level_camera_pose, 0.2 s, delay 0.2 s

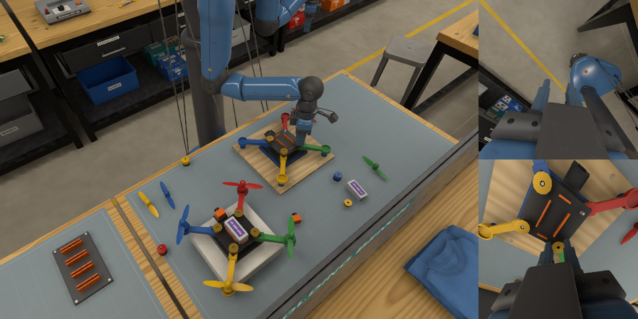R 214 837 756, 0 100 0, 15 0 99, 23. L 326 810 1458, 0 100 0, -20 0 -98, 33. Base. Camera 1720, 0 78 62, 100 0 0
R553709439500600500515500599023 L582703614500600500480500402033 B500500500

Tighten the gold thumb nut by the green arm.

R553709439500600500515500599038
